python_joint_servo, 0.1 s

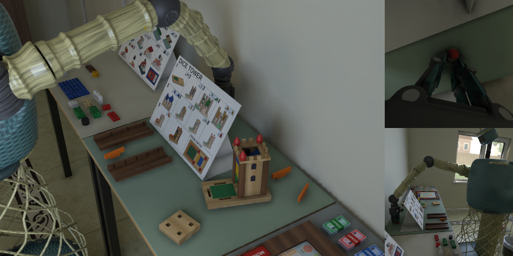R joints 105 -4 17 67 -24 -41 62, 889 -42 24, 0 0 -100, 58 82 0, 21. Torso joints 699. Base. Camera -11 -1412 1140, 40 71 -58, 87 -50 -2
arm.servo_j([1.834, -0.062, 0.293, 1.178, -0.417, -0.712, 1.078])
arm.gripper.move(0.021)
torso.move(0.699)
base.move(0.000, 0.000, 0.000)

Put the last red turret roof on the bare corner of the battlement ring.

arm.servo_j([1.873, -0.056, 0.295, 1.204, -0.409, -0.723, 1.074])
arm.gripper.move(0.000)
